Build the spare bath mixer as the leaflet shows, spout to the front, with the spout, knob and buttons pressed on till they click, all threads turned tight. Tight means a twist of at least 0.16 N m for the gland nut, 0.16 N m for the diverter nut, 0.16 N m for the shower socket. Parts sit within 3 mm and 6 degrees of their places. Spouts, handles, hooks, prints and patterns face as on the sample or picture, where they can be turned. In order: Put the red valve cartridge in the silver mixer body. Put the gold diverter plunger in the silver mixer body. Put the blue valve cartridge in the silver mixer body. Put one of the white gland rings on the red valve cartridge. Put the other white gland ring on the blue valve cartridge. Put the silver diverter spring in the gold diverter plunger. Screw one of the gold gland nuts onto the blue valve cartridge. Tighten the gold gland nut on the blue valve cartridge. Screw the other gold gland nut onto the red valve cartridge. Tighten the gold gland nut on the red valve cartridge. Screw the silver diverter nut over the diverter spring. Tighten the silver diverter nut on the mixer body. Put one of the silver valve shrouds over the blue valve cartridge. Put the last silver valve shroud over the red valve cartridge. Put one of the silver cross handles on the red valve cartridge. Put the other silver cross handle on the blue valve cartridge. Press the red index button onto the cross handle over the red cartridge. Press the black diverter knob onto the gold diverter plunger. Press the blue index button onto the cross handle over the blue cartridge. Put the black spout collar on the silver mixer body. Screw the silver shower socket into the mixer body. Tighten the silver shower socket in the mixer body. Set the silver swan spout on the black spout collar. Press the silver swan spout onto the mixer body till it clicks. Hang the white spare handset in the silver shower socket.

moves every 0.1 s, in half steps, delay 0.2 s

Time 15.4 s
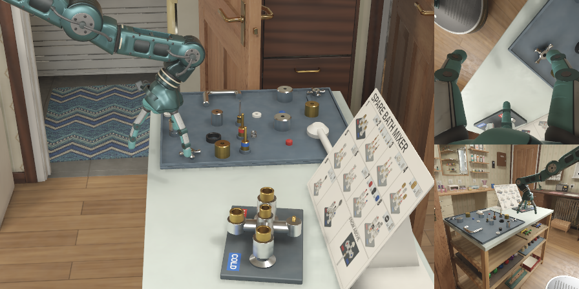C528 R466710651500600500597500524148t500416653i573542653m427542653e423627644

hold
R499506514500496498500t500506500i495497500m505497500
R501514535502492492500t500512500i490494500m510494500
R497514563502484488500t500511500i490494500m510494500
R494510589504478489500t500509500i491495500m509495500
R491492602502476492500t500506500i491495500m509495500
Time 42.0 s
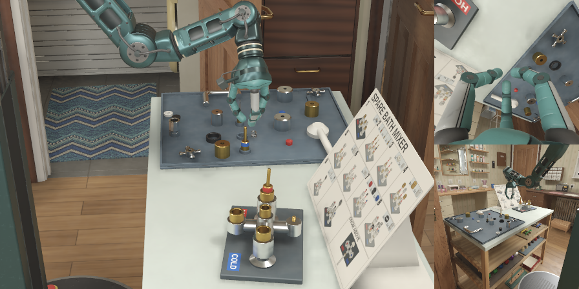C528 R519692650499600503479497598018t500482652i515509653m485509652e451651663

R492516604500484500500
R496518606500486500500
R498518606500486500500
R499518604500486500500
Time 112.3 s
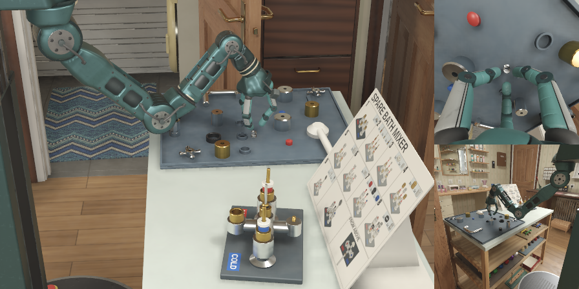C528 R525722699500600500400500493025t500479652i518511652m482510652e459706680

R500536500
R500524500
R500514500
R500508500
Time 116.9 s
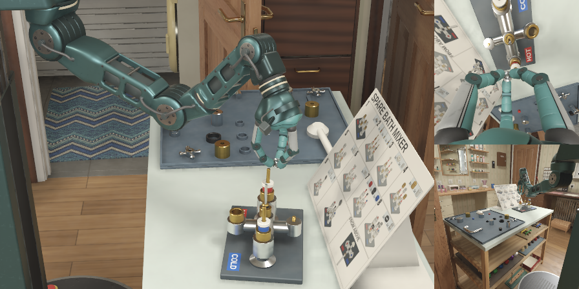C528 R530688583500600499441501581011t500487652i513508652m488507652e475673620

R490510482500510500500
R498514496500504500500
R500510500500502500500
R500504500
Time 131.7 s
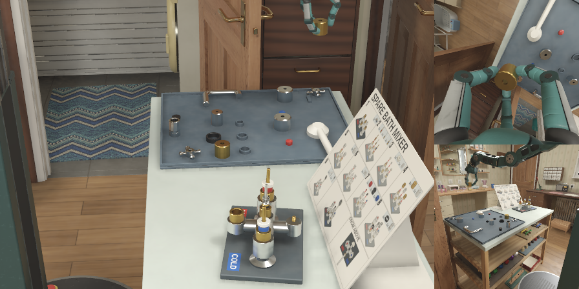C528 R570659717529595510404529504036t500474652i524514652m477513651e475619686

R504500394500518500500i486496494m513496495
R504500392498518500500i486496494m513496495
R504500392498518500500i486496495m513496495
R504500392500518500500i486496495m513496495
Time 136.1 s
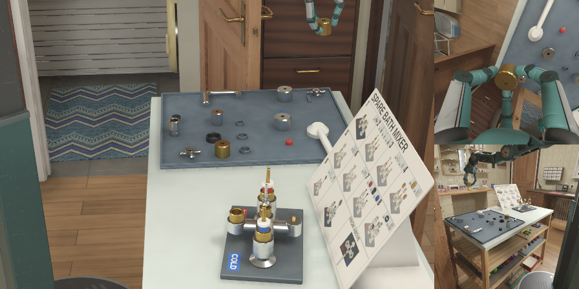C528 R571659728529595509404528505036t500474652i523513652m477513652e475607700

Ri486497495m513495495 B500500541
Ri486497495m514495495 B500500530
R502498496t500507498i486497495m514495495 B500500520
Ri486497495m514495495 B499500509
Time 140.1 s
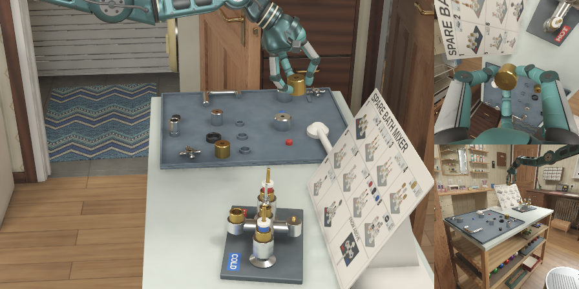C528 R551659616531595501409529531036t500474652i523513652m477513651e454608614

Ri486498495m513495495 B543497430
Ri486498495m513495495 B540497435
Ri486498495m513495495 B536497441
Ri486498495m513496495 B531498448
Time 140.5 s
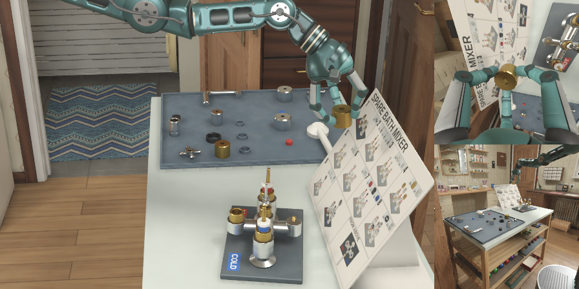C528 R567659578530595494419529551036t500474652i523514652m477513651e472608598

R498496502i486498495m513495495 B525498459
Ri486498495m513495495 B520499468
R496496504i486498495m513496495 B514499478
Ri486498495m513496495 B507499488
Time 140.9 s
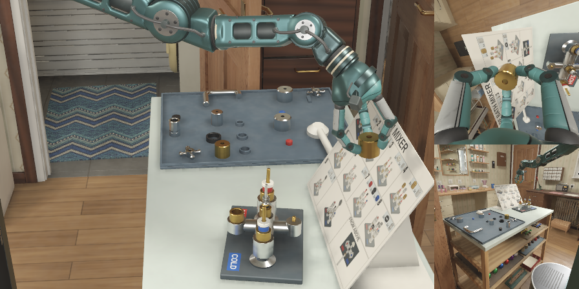C528 R573659553529595490427529562036t500474652i523514652m477513651e479608588

R498496506i486498495m513496495
R496496504i486498495m513495495
Ri486498495m513496495
R498498498500498500500i486498495m513496495
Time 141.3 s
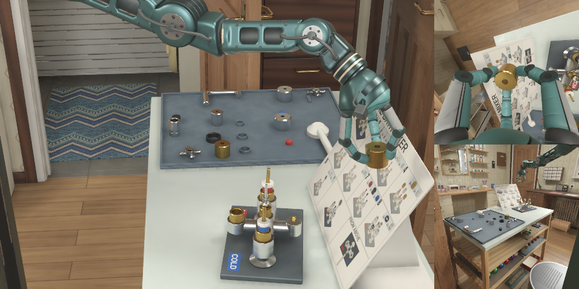C528 R575659546529595489429529564036t500474652i523514652m477513651e482608585

R502500498i486498495m513496495
Ri486498495m513496495
Ri486498495m513496495
Ri486498495m513496495
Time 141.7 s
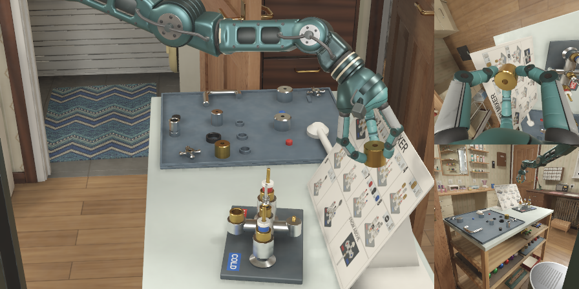C528 R574659546529595489429529564036t500474652i523514652m477513651e482608584

Ri486498495m513496495
Ri486498495m513496495
R490504502i486498495m513496495 B500500500
R474516506i486498495m513496495
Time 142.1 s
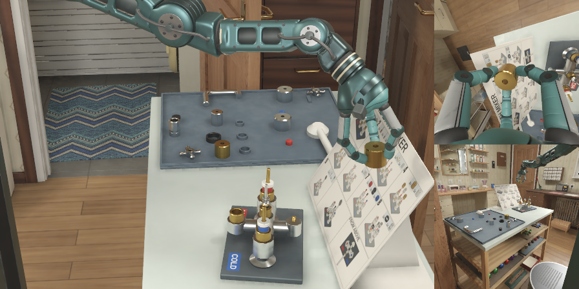C528 R574659546529595489429529564036t500474652i523514652m477513651e482608584

R454528509500498500500i486498495m513496495
R432534515i486498495m513496495
R416538519500496500500i486498495m513496495
R410540521i486498495m513496495
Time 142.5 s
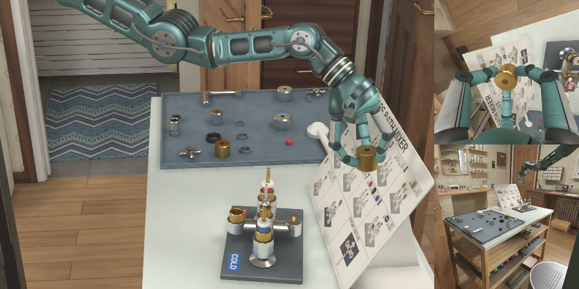C528 R567663547529595490428529563036t500474652i523514652m477513651e474626586

R408542519500496500500i486498495m513496495
R408544519500496500500i486498495m513496495
R408544521500496500500i486498495m513496495
R408544521500496500500i486498495m513496495
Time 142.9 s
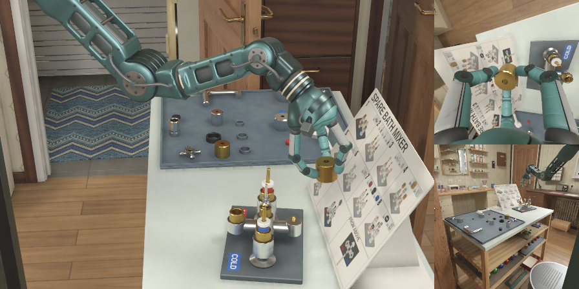C528 R550671551530595490427529562036t500474652i523513652m477513651e461641590

R412542517500496502500i486498495m513496495
R428540515500496502500i486498495m513496495
R450536511i486498495m513496495
R474532506500498500500i486498495m513496495
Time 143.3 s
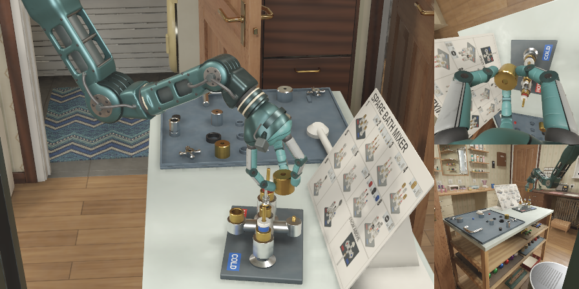C528 R528682556530595491425529559036t500474652i523514652m477513651e439657596

R492524502i486498495m513496495
R500516500i486498495m513496495
Ri486498495m513496495
R500500500i486498495m513496496
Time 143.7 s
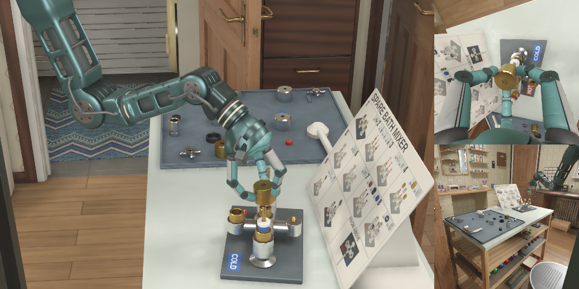C528 R523688557530595491424529558036t500474652i523514652m477513651e435659598

Ri486498495m513496496
Ri486498495m513496495
Ri486498496m514495495
R502504500502500504500i486498496m514495495
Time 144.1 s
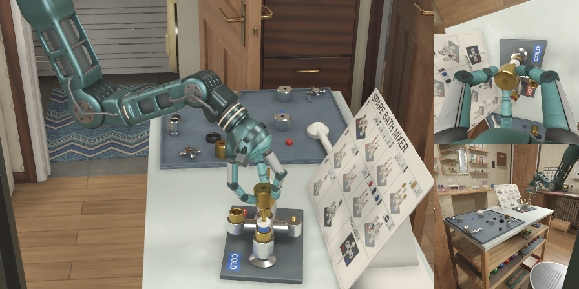C528 R523689557530595491424529558036t500474652i523513652m477513652e435659598

R502512500502500510500i486498495m514495495
R502522498502500512500i486498495m513496495
R502532498500500508500i486498495m513496495
R500536500500500504500i486498495m513496495
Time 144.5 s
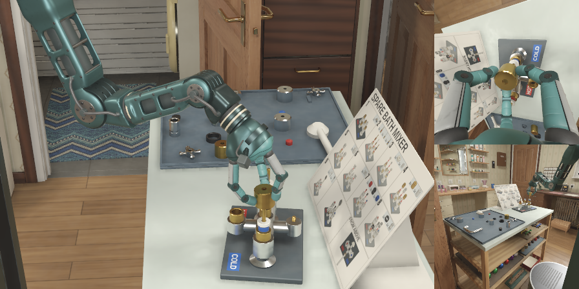C528 R523691557525596492423525558036t500474652i523514652m477513652e437658597

R498532502i486498495m513496495
R500526502i486498495m513496495
R500522500i486498495m513496495
R500514500i486498495m513496495
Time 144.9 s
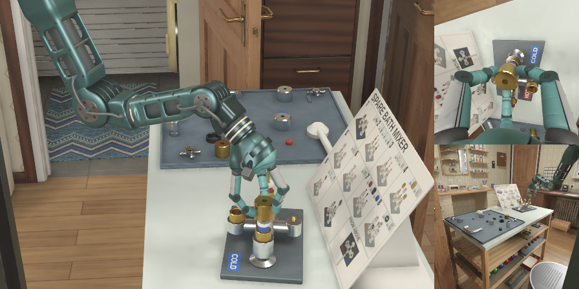C528 R524698557522597492422523558036t500474652i523513652m477513652e437658597

Ri486498495m513496495
Ri486498495m513496495
Ri487498495m513496495
Ri487498495m513496495
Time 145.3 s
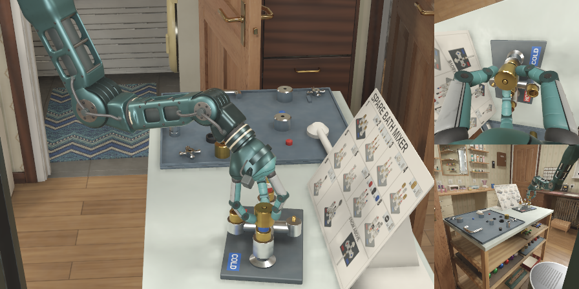C528 R524700557523597492422523558036t500474652i523513652m477513652e437658597

R498506500i487498495m513496495
R500522500i487498495m513496495
R500528500i487498495m513496495
R500522500i487498496m513496495
R500514500i487498496m513496495
R498508500i487498496m513496495
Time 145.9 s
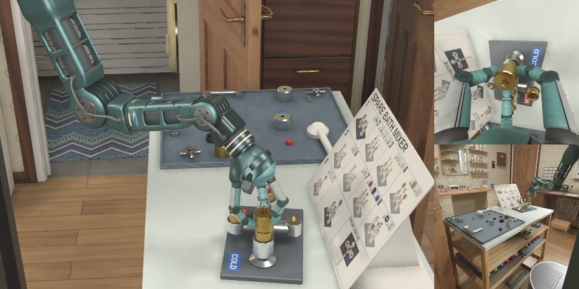C528 R524705557523597492422523558036t500474652i523514652m477513652e436658597

Ri486498496m514495495
Ri487498496m513496495
R500500502i487498495m513496495
Ri487498495m513496495
Ri487498495m514495494
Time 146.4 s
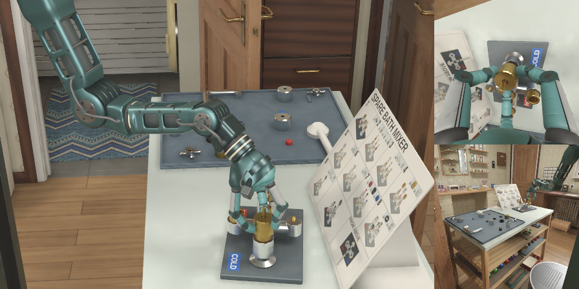C528 R523706557523597492422523558036t500474652i523514652m477513652e436658597

R500500500504516498500i487498496m514495495
R500500500512550496500i487498496m513496495
R500500502518576494500i487498496m512496496
R500500502522592492500i487498496m514495494
R500500502524602492500i487498496m515495494
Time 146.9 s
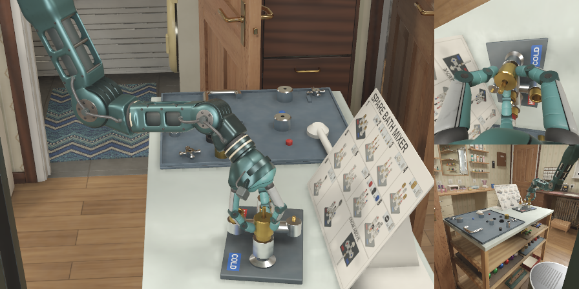C528 R523706557522597492438520576036t500474652i523513651m477513652e439657598

R502500502524606492500i487498496m515495494
R502500502524604492500i487499496m513496495
R502500500524604490500i487499496m513496495
R502500500524604490500i488499496m514495494
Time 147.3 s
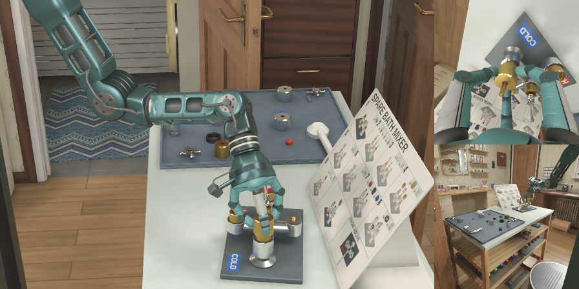C528 R523707557522597492508506599036t500474652i523513651m477513652e450651597

R502498500526606492500t499508497i488499496m514495494
R502498500526606492500t499508497i488499496m513496494
R502498500526604490500t499508497i488499496m514495494
R502500500526604490500i488499496m514495494
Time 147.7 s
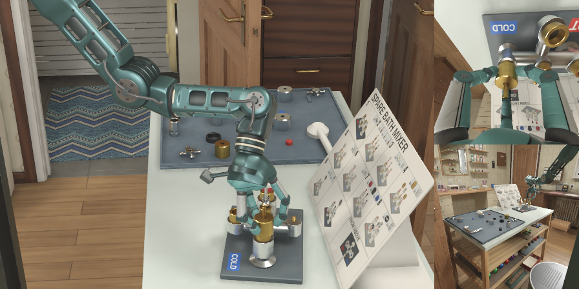C528 R523707557522597492575488565036t500474652i523513651m477513652e462641592

R502500500526604490500i488499496m514495494
R502500500526604490500i488499496m514495494
R502500500526604490500i488499496m514495494
R502500500526604490500i488498496m513496495
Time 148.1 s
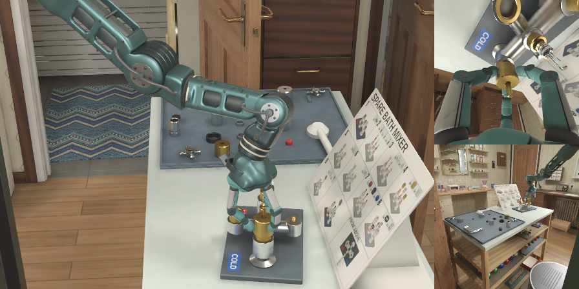C528 R523707557522597491597477492036t500474652i523513651m477513652e469631583

R502502500524604490500i487498496m512496496
R502502500524604488500i487498496m512496496
R502500500524604488500i487498496m512496496
R502500500524604488500i487498495m512496496
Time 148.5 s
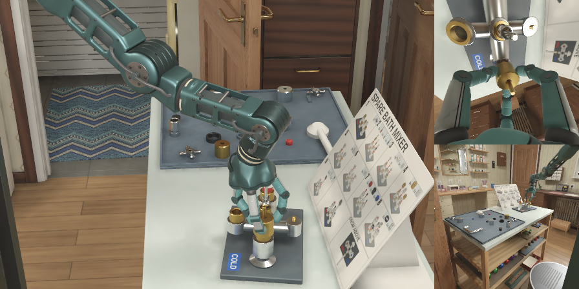C528 R523707556521597492561480423036t500473652i524514652m478513651e464633578

R502502500524604490500i487498495m511497496
R502502500524604490500i487498495m510497496
R502502500524602488500i487498496m511497497
R502502500524602488500i488498496m511497497
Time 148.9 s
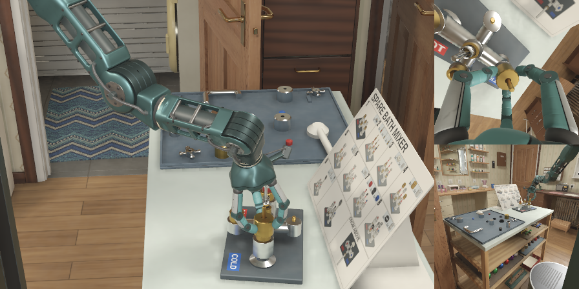C528 R523707556521597491487494401036t500473652i523513652m478513651e452644580

R500502500524604488500t499509497i488498496m511497497
R500502500524604490500t499509497i488499496m511496497
R502504502524604490500t499509497i489499496m511496497
R502504502522604490500i489499497m512496497
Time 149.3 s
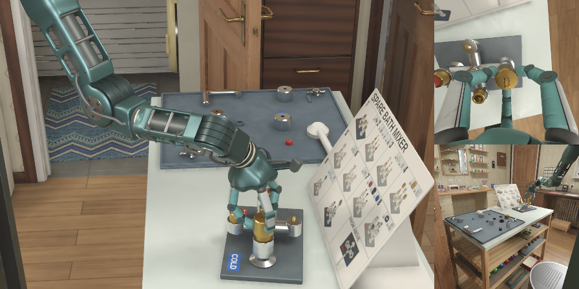C528 R523706556522597492422513438036t500473652i523513651m477513651e441654587

R500502502522598490500t499509497i489499497m512496496
R502502502520590490500t499509497i489499497m513495496
R502502500514564492500i489499497m514494495
R502500500506530496500t499510496i489499497m513495495
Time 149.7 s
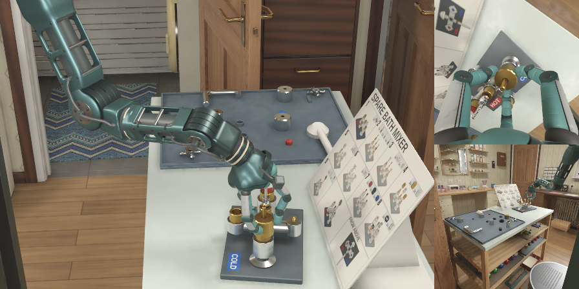C528 R523707557522597493403523509036t500473653i522513651m477513651e435658595

Rt499510496i489499497m513495495
Rt499510496i489499497m513495495
Rt499509496i490498497m512495495
R502502500t500504499i495499499m506498498
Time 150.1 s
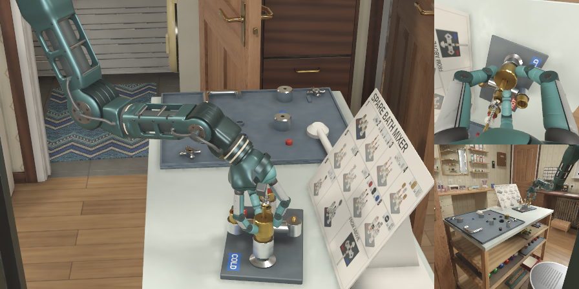C528 R523707557523597492408524531036t500473653i523513651m477513652e435658596

R502502500500498500500t500499500i499500500m500500501
R502502500498496500500i501500500m499500500
R502502500498496502500t500498500i501501500m499501500
R500500500t500498500i501501500m498501500
R500496500500502504500t500497500i502501500m498501500
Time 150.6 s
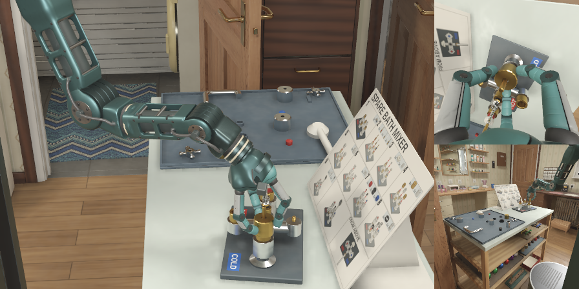C528 R524707557523597492407524529040t500472653i525514652m476514652e435658596

R500494502494482506500
R500496502488448508500t500498500
R498500500484422508500
R498500498480406508500
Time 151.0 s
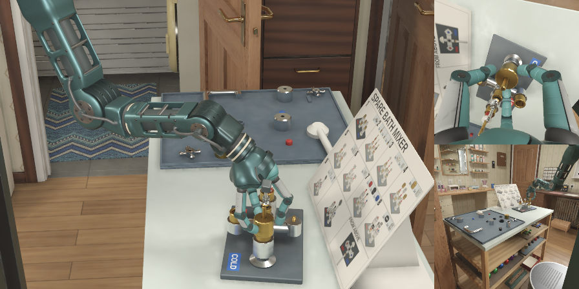C528 R524706557520598491403521512045t500469653i527515652m474515652e436658595

R500500498478398510500m499500500
R502500498480398510500
R502498500480398510500i501500501m499501500
R502498500480398510500
